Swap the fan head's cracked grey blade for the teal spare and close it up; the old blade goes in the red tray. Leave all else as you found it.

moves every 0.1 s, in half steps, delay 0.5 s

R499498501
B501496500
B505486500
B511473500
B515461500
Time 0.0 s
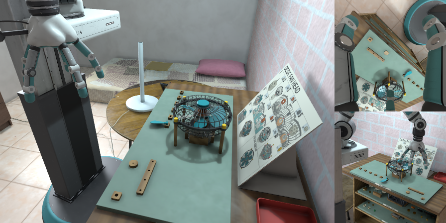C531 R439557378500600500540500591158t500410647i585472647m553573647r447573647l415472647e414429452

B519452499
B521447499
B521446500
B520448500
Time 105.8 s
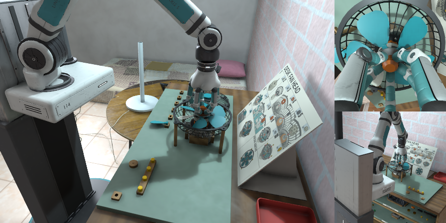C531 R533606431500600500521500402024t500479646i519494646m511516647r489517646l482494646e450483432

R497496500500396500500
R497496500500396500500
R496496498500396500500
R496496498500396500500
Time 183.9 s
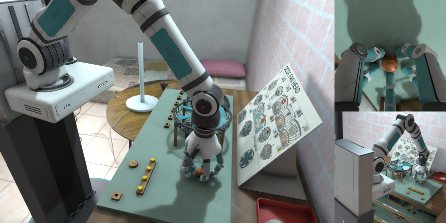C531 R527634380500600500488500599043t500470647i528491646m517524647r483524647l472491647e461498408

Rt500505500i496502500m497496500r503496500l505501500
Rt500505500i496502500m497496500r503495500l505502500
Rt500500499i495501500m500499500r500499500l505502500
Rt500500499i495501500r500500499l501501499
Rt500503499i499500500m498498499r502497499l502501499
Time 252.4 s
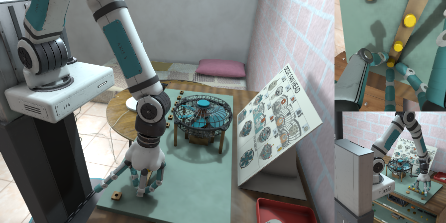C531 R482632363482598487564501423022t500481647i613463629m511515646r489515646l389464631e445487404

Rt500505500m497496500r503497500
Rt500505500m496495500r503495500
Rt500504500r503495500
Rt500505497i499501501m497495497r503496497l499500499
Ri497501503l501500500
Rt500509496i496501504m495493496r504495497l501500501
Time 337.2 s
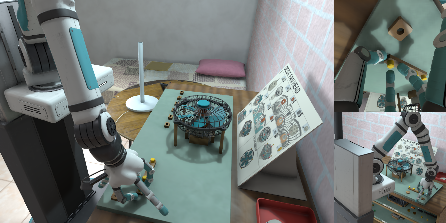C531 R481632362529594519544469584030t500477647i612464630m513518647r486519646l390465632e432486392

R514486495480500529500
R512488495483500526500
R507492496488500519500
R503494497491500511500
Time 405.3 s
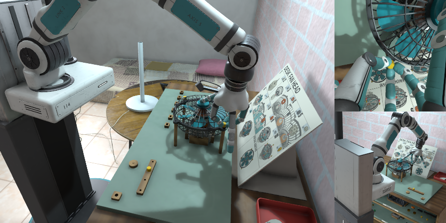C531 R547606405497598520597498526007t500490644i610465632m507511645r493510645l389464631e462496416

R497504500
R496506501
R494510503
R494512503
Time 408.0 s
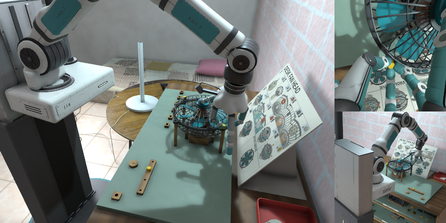C531 R547607405497598521597498526007t500490644i614463628m508511646r494510645l390465632e463496416

Rt500498499m502501499r499501499
Rt500493500m504505500r497505500l499500499
Rt500492501m505505500r495506500l498499498
Ri499501501m503504501
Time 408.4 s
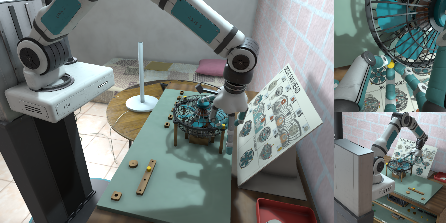C531 R547607405497598521597498526013t500488645i614462628m509513646r492512646l390465632e463496416

Rt500497502r498502501l497499497
Rt500498501
hold
Rl497499497
hold
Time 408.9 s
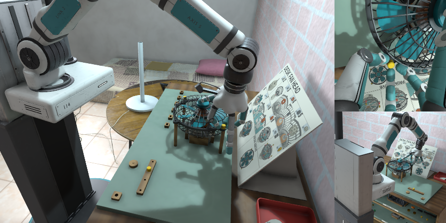C531 R547607405497598521597498526025t500481645i614463628m513517646r489517646l390464632e463496416

R497496500
R500480500
R504468502
R518476505
R529492509
R524506505
R506514500
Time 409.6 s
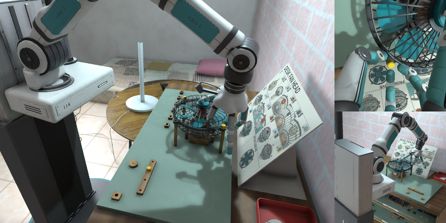C531 R547607405497598521597498526028t500478646i613463629m513518647r487518646l389464631e462496416

R496514498
R494516500t500499501
hold
R497514500t500496503
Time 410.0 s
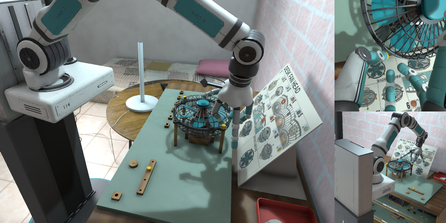C531 R552603407497598521597498526028t500478646i613463629m513518647r487518646l389464631e465498417

hold
Rt500494503
R499510501t500496503m499499500r501499500l499499499
R497490500t500496502m499500500r500499500
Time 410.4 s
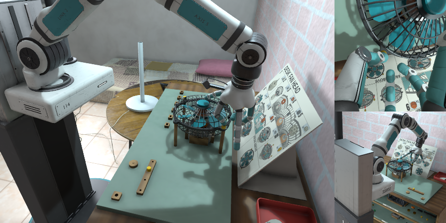C531 R552604407496598520597498526026t500481644i613463629m513518647r487518646l389464631e465499417

R493468498t500508496i498501502m494492495r506492495l500500499
R470454487501498499500t500524485i494502505m486481487r513481487l503501502
R443458476t500534474m481474478r519474478l506502505
R421486466500496500500t500490506i502499498m505506505r495506505l497499498
R410512460500494503500t500484510m505510507r495510507l496499497
R404526457500494503500t500487508i501500499m504508505r496508505l499500500
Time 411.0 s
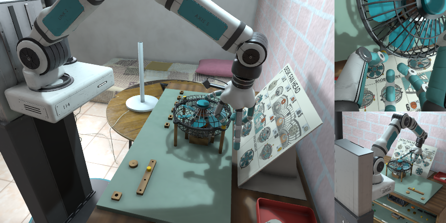C531 R552602407496598520597498526024t500480645i613464629m512516646r489516646l388463630e464498417

R403528458t500495503i502499498m502504502r498505502l499500499
R403526458500496503500m501502501r499502501
R403524458500494503500
R403526458500494503500
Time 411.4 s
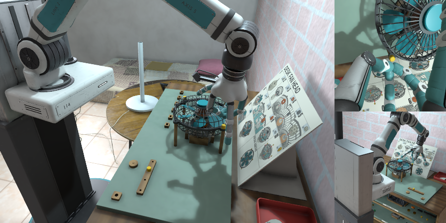C531 R539598401496598521596498528004t500491640i610464632m508508642r492508642l389464631e454489416

R403526458500494503500
R406530458
R410536460500496503500
R425554468500494503500
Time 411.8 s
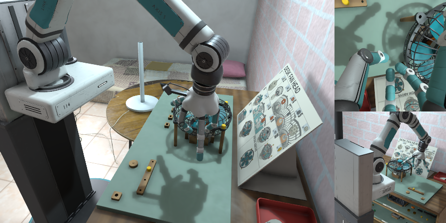C531 R517604392494598521595500532021t500482646i612463629m511515646r489515646l388464630e445483413

R447570477
R471566489
R486548496
R494524500
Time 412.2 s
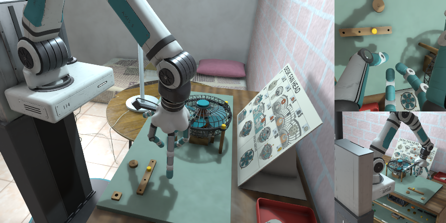C531 R497611383492598521594500535021t500481646i613463629m511515646r489515646l387463629e438481409

R499506501
hold
hold
hold
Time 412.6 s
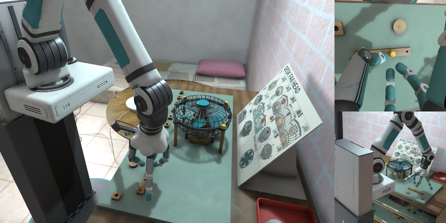C531 R487625378490597521593501537021t500481646i613463629m511515646r489515646l387463629e442485403

hold
R500498500
hold
hold
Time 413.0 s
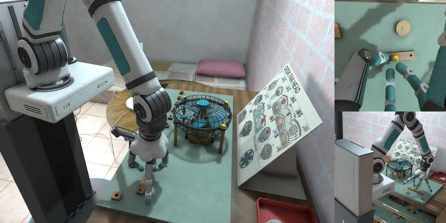C531 R487627379490597520593501537021t500481646i613463629m511515646r489515646l387463629e442485403

hold
R497510511496500498500
R498520521492500494500
R496520520493500495500
R497516511496500498500
hold
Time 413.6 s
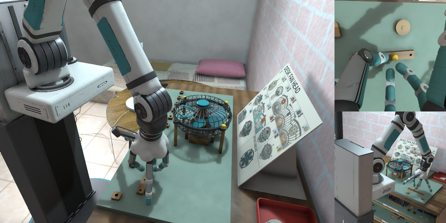C531 R487627379490597520593501537021t500481646i613463629m511515646r489515646l387463629e442485403

R499502501
hold
hold
Rt500501500m499499500r501499500
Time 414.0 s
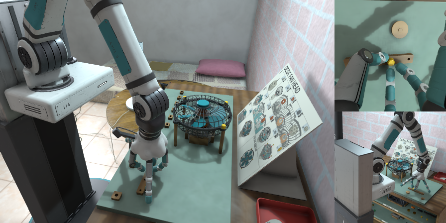C531 R487631382493599516593501537021t500481646i613463629m511515646r489515646l387463629e444485404

Rt500505500m497496500r503496500
hold
Rt500501500m500499500r500499500
Rt500504498i499501502m498497498r502497498l502500501
Rt500508496i495502504m496494497r504494497l505502504
Rt500511494i494502505m494492495r506492495l506502505
Rt500509495i492503507l506502505
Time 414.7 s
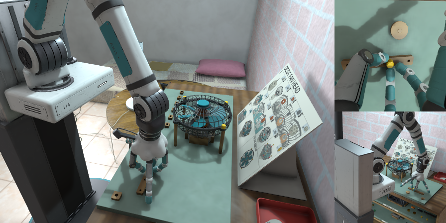C531 R487632382493599516593501537016t500484647i613463629m510513647r490513647l387463629e444486404

R497498500i495502504l506502505
Ri497501502l506502505
Ri498500501l506502504
Rt500512492i501499499m493490493r507490493l506502504
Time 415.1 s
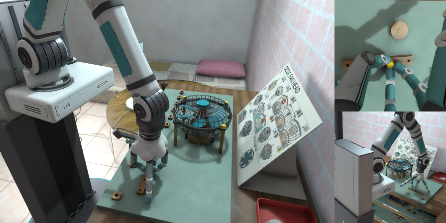C531 R487632382493599516593501537010t500488645i609465632m508511646r492511646l390464632e444486404

Rt500525482i504499497m486481484r514481484l506502504
Rt500536467m479472471r521472471l506502504
Rt500536465i503499498m478471469r521471469l506502503
hold
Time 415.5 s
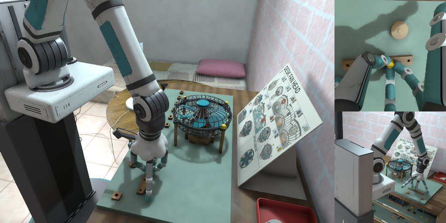C531 R487632382493599515593501537010t500488645i599468640m508511646r492510645l397467637e444485404

Rt500534466i502499499m479470468r521471469l504501502
Rt500534468l504501502
hold
hold
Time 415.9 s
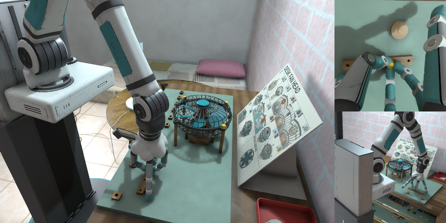C531 R487632382493599515593501537007t500490644i598468641m507510645r493510645l404469642e444485404

Ri509497492l486495490
Rl480494486
Ri509497491l478493484
Ri506498494l488496490
Rl497499497
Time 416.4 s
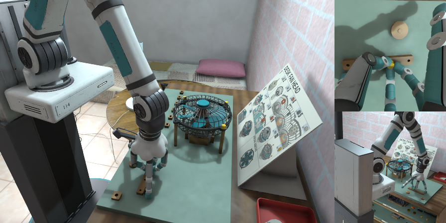C531 R487632382493599515593501537007t500490644i600467640m507511645r493510645l408470644e444485404

hold
Rl502501501
hold
hold
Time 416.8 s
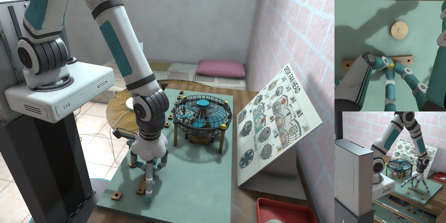C531 R487632382493599515593501537007t500490644i609465631m507511645r493510645l387463629e444485404

R497480500
R499460501
R500434503499504499500
R502418509497512500500
R511428527496540498500
R520448546493566498500
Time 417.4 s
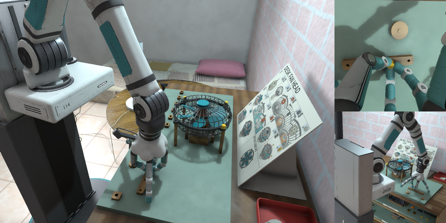C531 R487630382493599516593501537007t500490644i611464630m507511645r493510645l390464630e443485405

R524464556494578497500
R525470558497582497500
R524472556499582496500
R524472556500582494500
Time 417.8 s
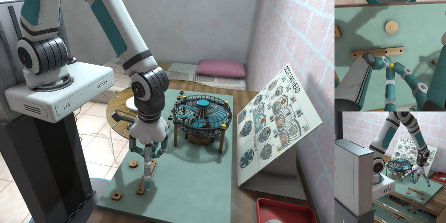C531 R488615385496599514597501523007t500490644i611464630m507511645r493510645l390464630e433477413

R523474555503582494500
R524474554505580493500
R523476552506576492500
R521476551509572492500
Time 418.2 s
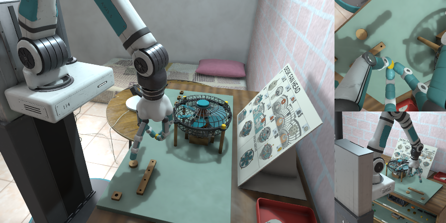C531 R495608398506599510593498463007t500490644i611464630m507511645r493510645l390464630e426473422

R515488538509556492500
R509504525506536495500
R504506510503518497500
R500502503501506499500
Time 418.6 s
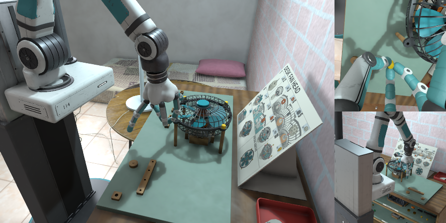C531 R500603410515599506555496416007t500490644i611464630m507511645r493510645l390464630e420471428

hold
hold
hold
hold
